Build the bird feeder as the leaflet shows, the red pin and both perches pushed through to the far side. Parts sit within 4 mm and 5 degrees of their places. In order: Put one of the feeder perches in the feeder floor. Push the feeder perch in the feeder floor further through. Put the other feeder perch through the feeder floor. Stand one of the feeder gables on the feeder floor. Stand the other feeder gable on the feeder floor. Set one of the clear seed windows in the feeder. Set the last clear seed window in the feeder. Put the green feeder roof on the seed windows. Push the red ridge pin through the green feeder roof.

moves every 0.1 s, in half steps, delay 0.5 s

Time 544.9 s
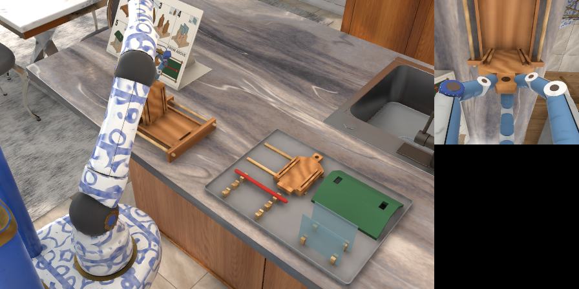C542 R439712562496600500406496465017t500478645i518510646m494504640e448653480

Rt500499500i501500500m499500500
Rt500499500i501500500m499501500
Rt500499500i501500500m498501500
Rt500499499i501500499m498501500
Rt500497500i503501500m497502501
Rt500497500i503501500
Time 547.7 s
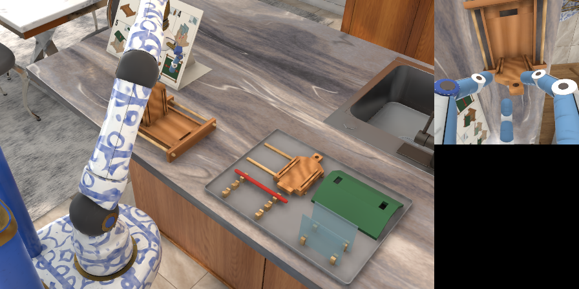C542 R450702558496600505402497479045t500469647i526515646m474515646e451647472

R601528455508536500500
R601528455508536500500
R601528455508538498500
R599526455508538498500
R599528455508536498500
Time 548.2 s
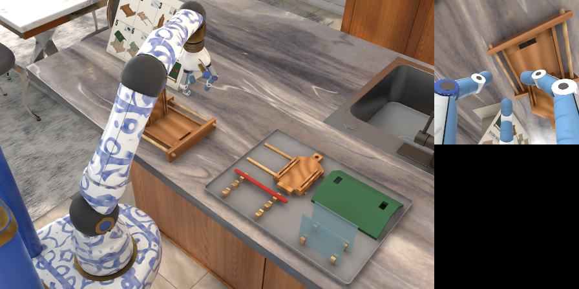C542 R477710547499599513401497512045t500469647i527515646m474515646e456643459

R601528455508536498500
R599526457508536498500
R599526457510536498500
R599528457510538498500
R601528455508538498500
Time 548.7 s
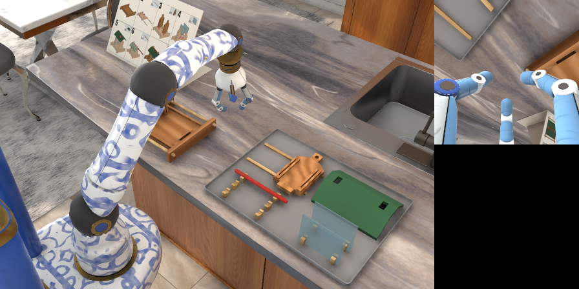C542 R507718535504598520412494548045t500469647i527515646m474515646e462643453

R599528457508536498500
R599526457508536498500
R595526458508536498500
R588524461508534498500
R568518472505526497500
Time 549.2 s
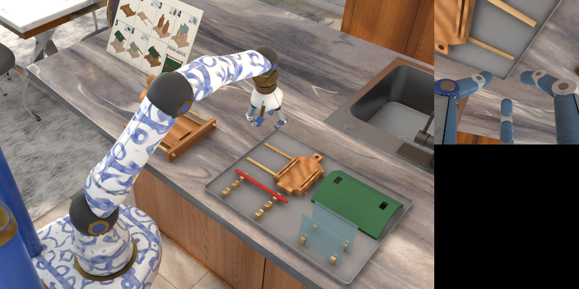C542 R534726524512596525433490574045t500469647i527515646m474515646e471648450

R545512480504518497500
R523506491
R507500496502502498500
R500498500
hold
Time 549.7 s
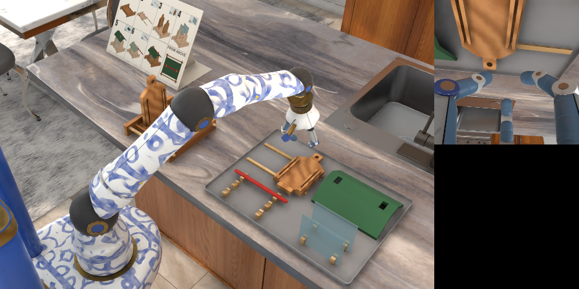C542 R560733513520595525461484590045t500469647i527515646m474515646e483658450

hold
hold
hold
R498500500
hold
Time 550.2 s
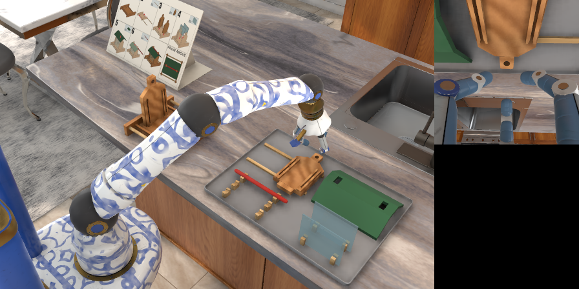C542 R567735511523594526468483593045t500469647i527515646m474515646e485661450

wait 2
R505512505500500502500
R508528509
R513544514502500502500
R515550515502500502500
R515548513
R511542512
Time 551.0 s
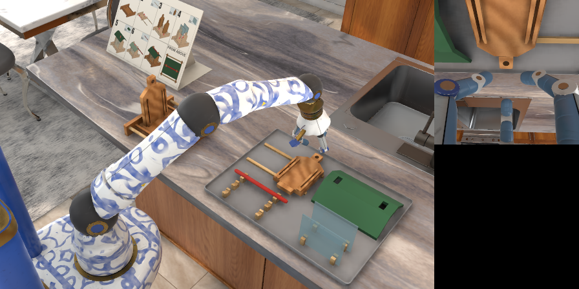C542 R567735511523594526468483593045t500469647i527515646m474515646e485661450

R508534511
R506526507
R503516504
hold
hold
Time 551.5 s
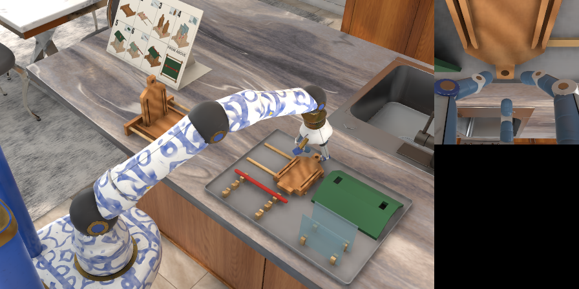C542 R570747514521594527468481593045t500469647i527515646m474515646e490668453

Rt500503500i498499500m502499500
Rt500505500i494496500m504498500
Rt500505500i496498500
Rt500505500i496498500m504498500
Rt500505500i496498500m504498500
Rm504498500
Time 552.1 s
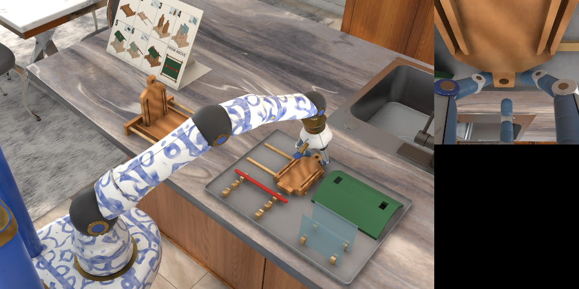C542 R571751516522594527468481593045t500469647i527515646m474515646e491672454

Rt500502499i498499499m501499499
Rt500504498i495496498m504497498
R500496500t500506497i493495496m506496497
R498482498498500502500i493495497
R495464497495500503500t500507498i493495497m504498499
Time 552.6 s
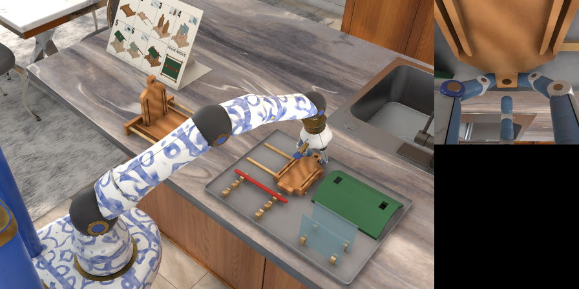C542 R571751516522594527468481593032t500476647i521512647m479512646e491672454

R492444491491500504500t500506498i494494497
R487430488489500506500
R482426483489502508500i494492497
R479428478490502510500
R474430473488500511500
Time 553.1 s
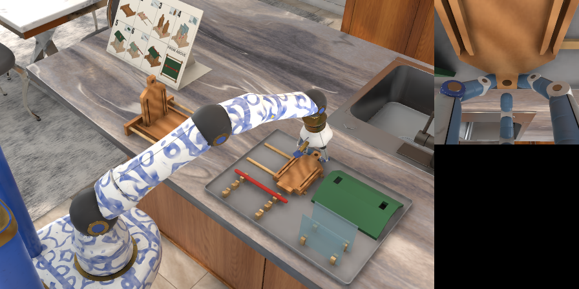C542 R571749515521594526468482593025t500478646i519513646m485508644e491672454

R469436468488500511500
R462442463490500510500
R459446458490500510500
R455452452490502510500
R453460451488502511500i495492497
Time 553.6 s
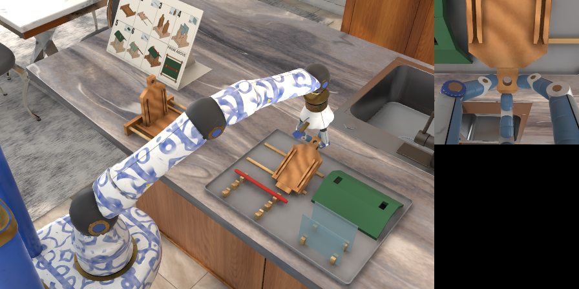C542 R567731511515597517469488594024t500478646i519513646m486508644e488668456

R453468449488500513500
R453474449490500512500
R460482457491500508500
R471488469493500506500
R485494485
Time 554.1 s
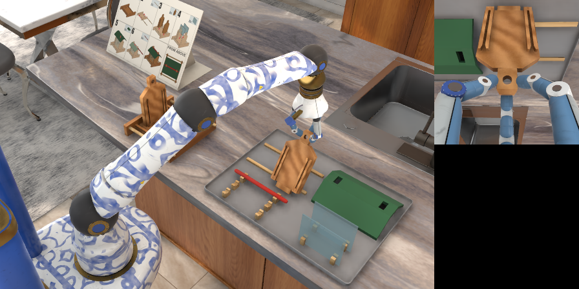C542 R556717500507599508470495595024t500478646i519513646m486508644e483659452

hold
hold
R500500500
Rt500508497i492491496m504498498
Rt500516492i482486489m514492491
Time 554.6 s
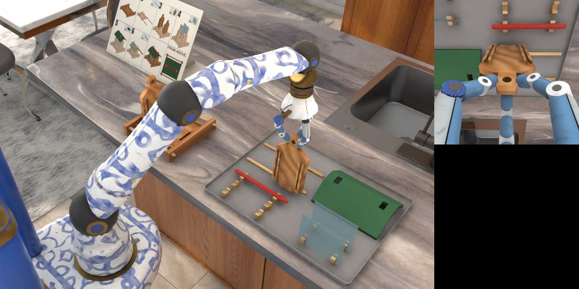C542 R547712489501600501470500595024t500478646i519512646m486508644e476651447

Rt500525487i473480480m523487483
Rt500525486i473479479
R500496500t500523488i476479481m513492491
R500480500t500517491i482482487m506496496
R498460500i482481487
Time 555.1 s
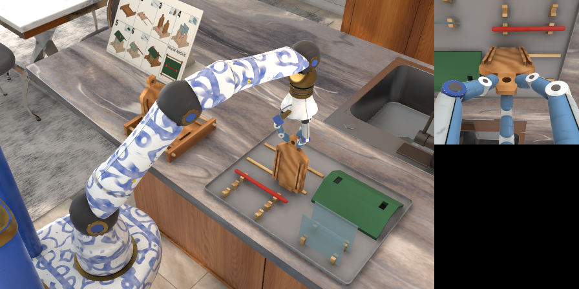C542 R546712489500600500470500595021t500479646i518511645m488507643e476650447

R493444504500504500500i482480487
R487440507500508500500i483480487m507496496
R475452515500514502500t500520490i482479485m509495494
R461468527500522502500t500522488i479477482m512494492
R439484539500534500500t500525487i476475480m515492490
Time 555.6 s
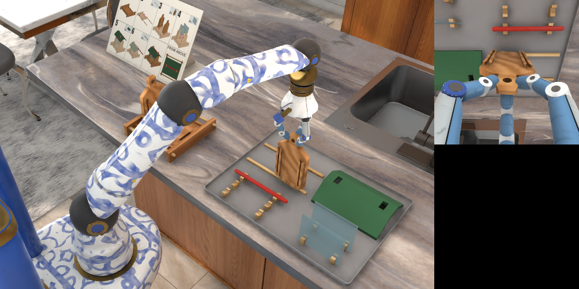C542 R546709489500600500470500595017t500479646i517513645m493504640e476651447

R419494554500546500500t500526486i475474478m515492489
R406498560500554500500
R403498565502556502500t500526485m514492490
R399498566502558502500
R399500566500558502500
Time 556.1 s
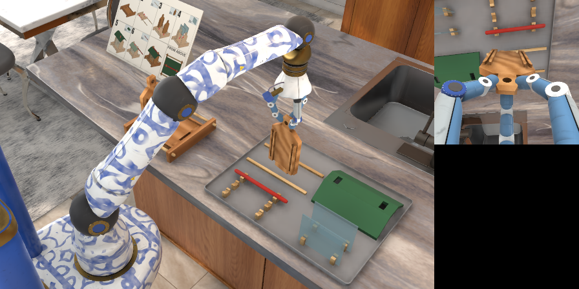C542 R540697493500600500483500599017t500479646i517512645m493504640e473649449

R399500566500558502500i475473477m513493491
R399498566502560502500
R399498566502560502500
R401500565500558502500
R409504562500552502500t500526486m512494492
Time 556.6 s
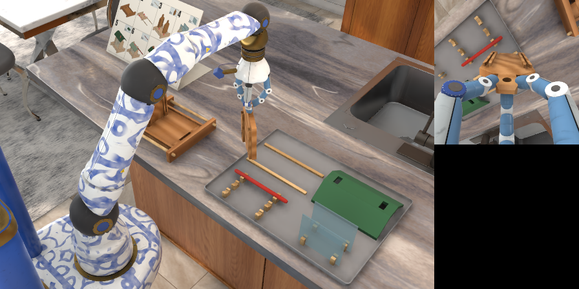C542 R517697507499600499527501596017t500479646i517512645m494504640e457640451

R418510556502548502500
R427516550502544502500
R436520544502538502500
R450518533502528502500i476472477
R464514522500520502500
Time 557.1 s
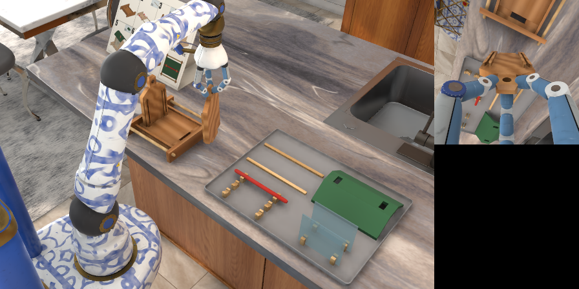C542 R487697526498600498576502565017t500479646i517512645m494504640e447638455

R482508512500512502500m511494493
hold
hold
hold
hold
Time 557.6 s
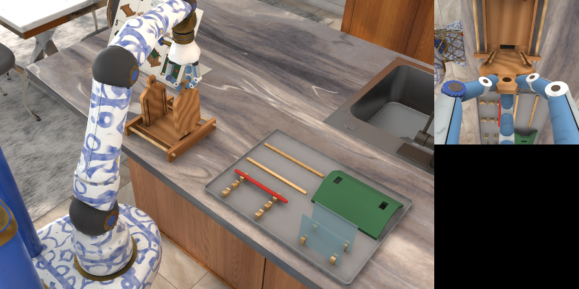C542 R470701536498600499593503538017t500479646i518512645m494504640e442638460

Ri476471477m510495494
hold
R502500498
hold
hold
hold
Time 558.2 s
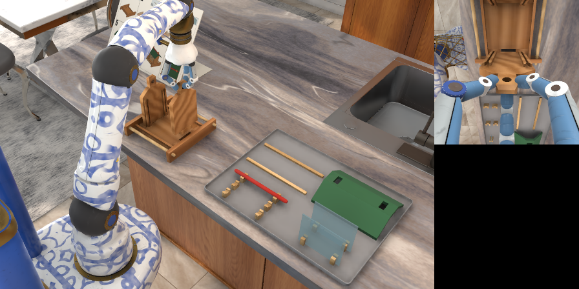C542 R468702538497600499594503533017t500479646i518511645m494504640e441638461

R502510502
R502522502500498500500t500526485i476471476m509496494
R504526501
R502522502500498502500
R502512502m508496495
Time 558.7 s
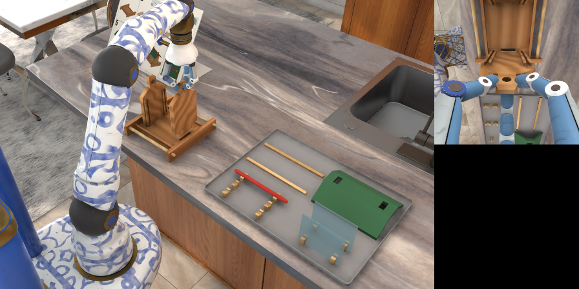C542 R468702537497600499594503533017t500479646i518511645m494504640e441638461

R502504500e510502498
hold
hold
Rm507495496
hold
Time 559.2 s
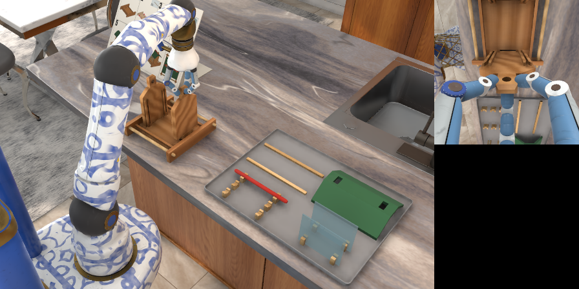C542 R469708538496600499594504534017t500479646i519511645m495504640e442639461

R500500500
R498504498500502500500
R497510496500506500500
R500512498
R500510500
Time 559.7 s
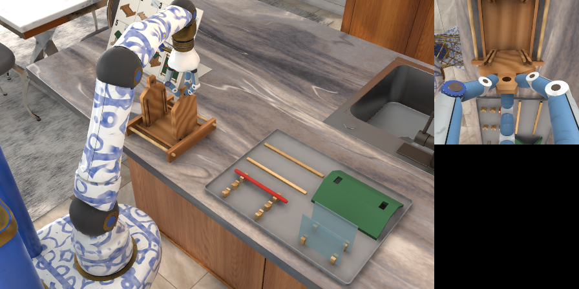C542 R469708538496600499594504534017t500479646i519510645m494504640e443639461

R500510500
hold
Rt501526486m506495496
hold
hold
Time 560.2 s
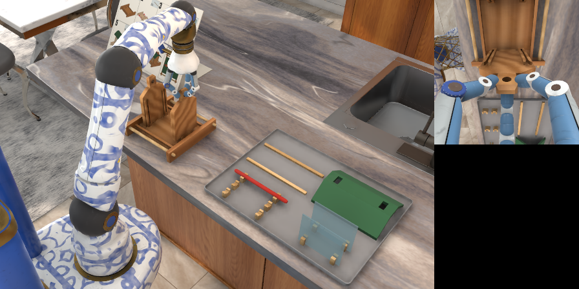C542 R469709537496600500595504531017t500479646i519511645m494504640e443639461

R500502500
R500496500
R504498497
R505502497
R504508497
R502512500t501526485i474472476m505496496
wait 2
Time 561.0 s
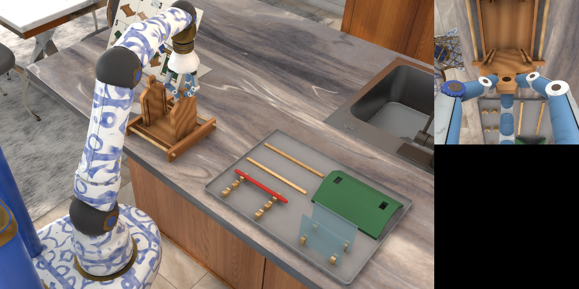C542 R469709537496600500595504531017t500479646i519510645m494504640e443639461

hold
R498502500
R498494500
R496492503497500495500t501526486m504495497
R495492503494500491500t501526485
R495496503494500493500t501526485
R496498503t501526485
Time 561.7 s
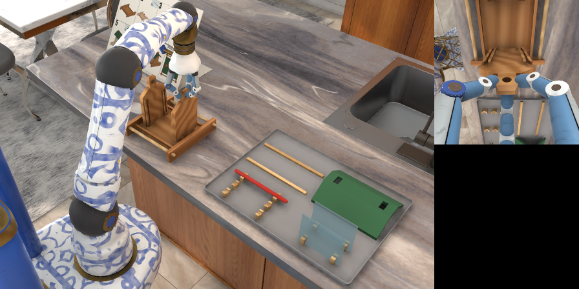C542 R470710537496600500595504531017t500479645i519511645m494504640e443639460

Rt501526485
Rt501526485
Rt501526485m504496497
Rt501526485
Rt501526485
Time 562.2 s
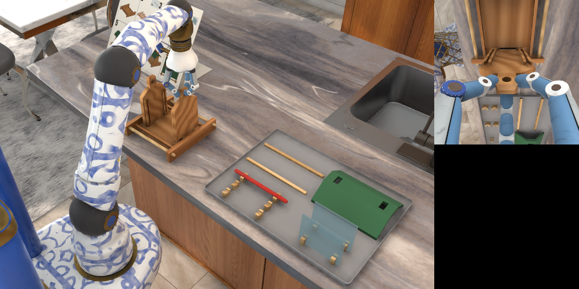C542 R469709538500600497595501531018t500479645i519511645m493504640e442639462

R498502500t502526485
R496508503500498500500t502526486i474473477
R496510503t502526486
R498510500t502526486
R500506498t502526486m504496498
R500502500t502526486
Rt502526485
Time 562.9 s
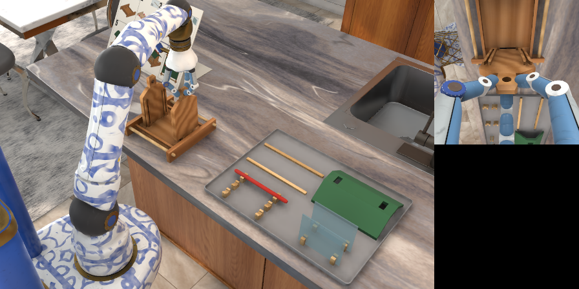C542 R468709538500600497595501531018t500479645i519511645m493504640e442639462

Rt502526485m504496497
R500500500t502526485
R502510500t502526485
R502518500t502526485
Rt502526485
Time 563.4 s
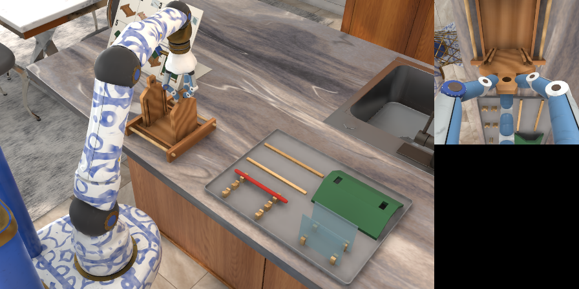C542 R468711538500600497595501532018t500479646i519511645m493504641e442639462

Rt502526485
Rt502526486
R500500500t502526486
Rt502526486
Rt502526486m503496498
Rt501514494i484487491m502498499
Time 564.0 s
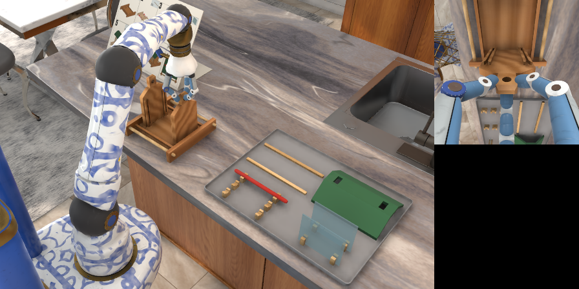C542 R468713538500600497595501532018t500479645i519511645m493504641e442640463

Rt500500499i499500500m501500500
Rt500499500i501500500m499500500
Rt500498500i502500500m499501500
Rt500499500m498501500
Rt500498500i502500500m497501500
Rt500494500i505501500m489506503
Ri506502500m487507504
Rt500497500m488507504
Rt500500501i501501501m492505503
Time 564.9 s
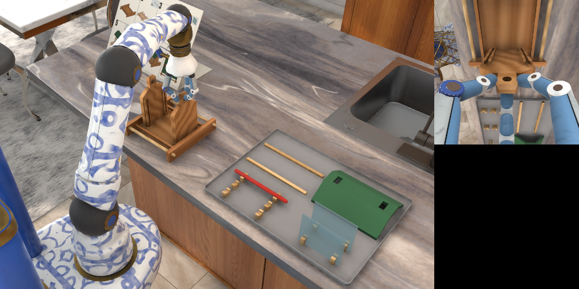C542 R468713538500600497595501532022t500476646i521513646m492505641e442640463

Rm495503502
hold
hold
hold
hold
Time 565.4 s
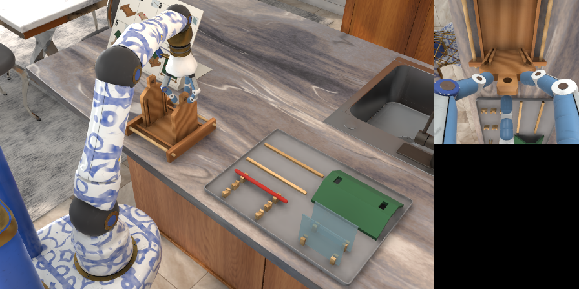C542 R468713538500600497595501532040t500471646i526515646m479512645e442640463

R500480500
R500458498
R503444493500498500500
R506444491502496498500t500503500i497498500m502499500
R516458478503490495500t500506500i495497500m504498500
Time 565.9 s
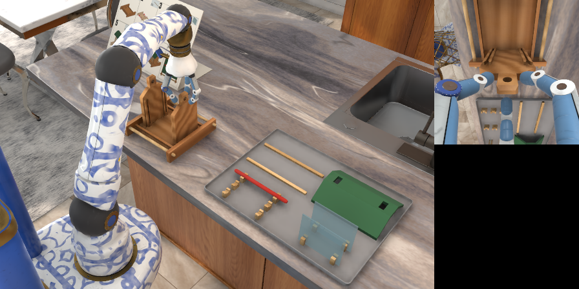C542 R468713538500600497595501532041t500471647i526515647m476514647e442640463

R527476462506486491500
R543490440511478485500t500506500i495497500m504498500
R556498423515470483500i495497500m504497500
R563502411516466480500t500507498i492495497m508495497
R568506404512464479500t500501500i498499500m501499500
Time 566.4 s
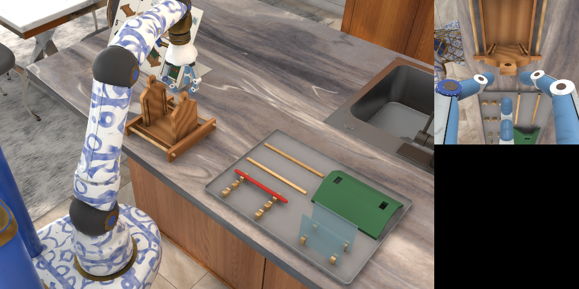C542 R469702537501600498594499535039t500473647i524514647m476514647e441639461

R570510404507462482500m500500501
R570512406499464486500
R572516405493464487500
R571518408487466488500
R571520408483466489500
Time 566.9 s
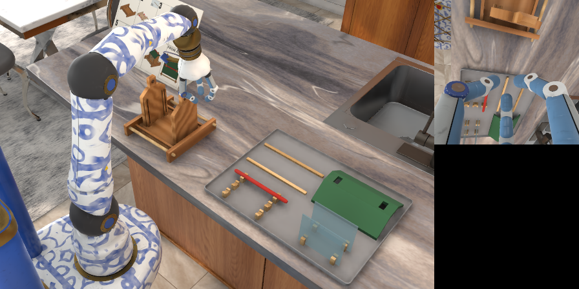C542 R482700522513599511583483552024t500481647i517510647m482510646e434632443

R571520410481466490500
R569520410481466490500
R567520411481466490500
R569520410481466490500
R570520412482466491500
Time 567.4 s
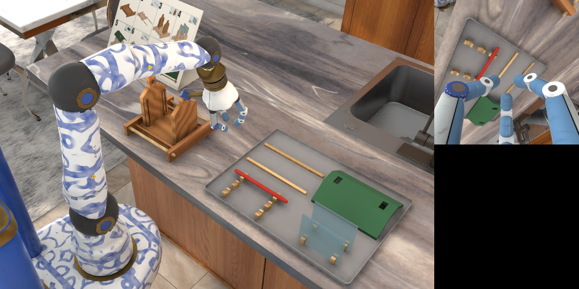C542 R503705495521596517556474579024t500481647i517510647m482510647e428630432

R571520410482466493500
R571520410483466497500
R571518410484466503500
R570520414486466509500
R565520419488468513500
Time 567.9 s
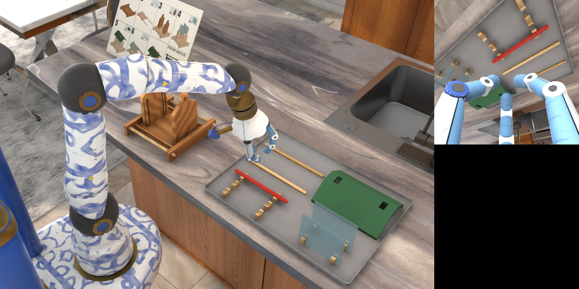C542 R523710471526596510526483595024t500481647i517510647m482510647e433630432

R562518424490470519500
R559516429488472521500
R556516433488474523500
R544512446491478518500
R531510461495484513500
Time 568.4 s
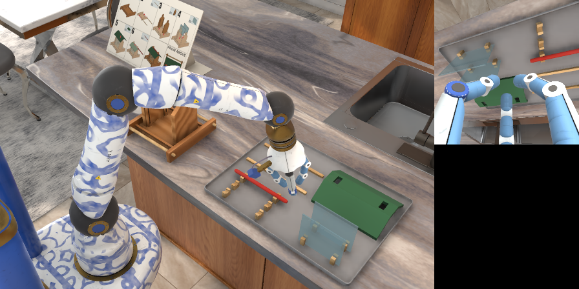C542 R542716448520598506495495600024t500480647i517510647m482510647e447633434

R514506481
R505502495
hold
hold
hold
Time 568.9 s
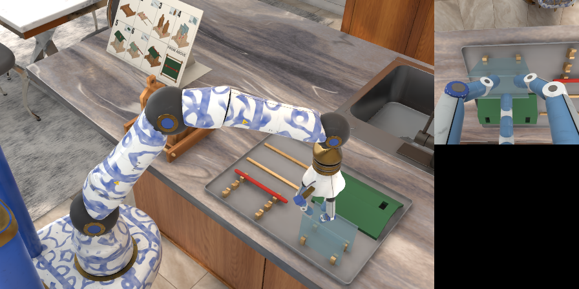C542 R555720431502600501472499596024t500480647i517510647m482510647e471645433

hold
R507516503
R511534506500498500500
R511548506
R505548505
R502544502
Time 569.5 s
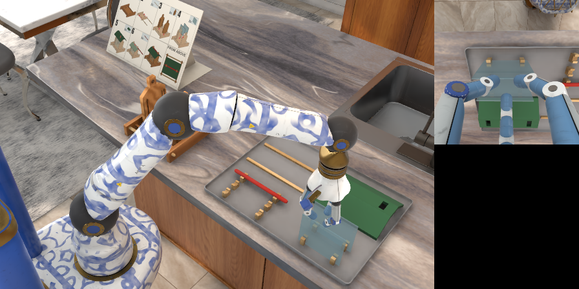C542 R557720430500600500470500595024t500480647i517510647m482510647e475647433

R502536500
R500522500
hold
hold
Rt500503500i497498500m504498500
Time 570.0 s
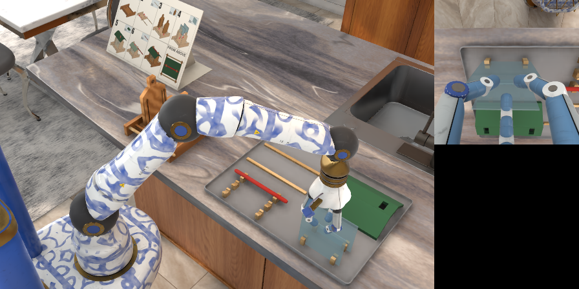C542 R558729431500600500469500595024t500480647i517510647m482510647e478650433

Rt500505500i495497500m506497500
Rt500505500
Rt500505500i495497500m506497500
Rt500505500i495497500m506497500
Rt500505500i495497500m506497500
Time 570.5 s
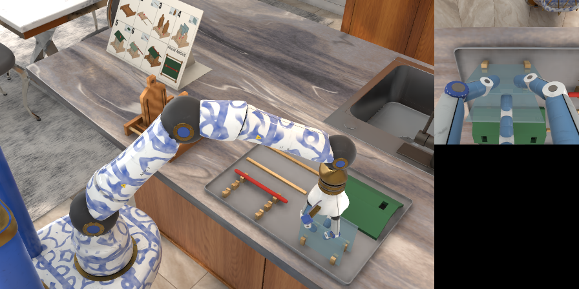C542 R559734431500600500470500595024t500480647i517510647m482510647e479651433

Rt500506500i494497499m506496499
Rt500500499i494497499m502499498
Rt500506497i492496496m509494495
Rt500516490i481490486m522487484
Rt500525484i471485475m533482472
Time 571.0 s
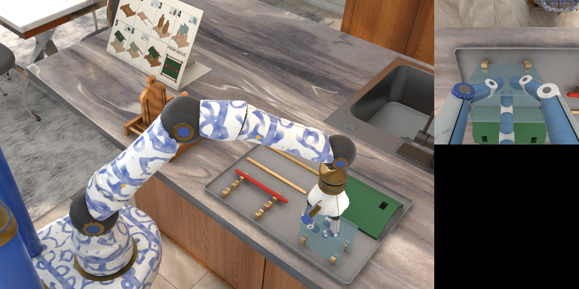C542 R559734431500600500470500595011t500487647i512507647m489507647e479651433

Rt500525482i470484472m535480468
R500496500t500524484i471485474
R500482500t500523484i471484473m534480469
R500468500t500522485m533480470
R498462498
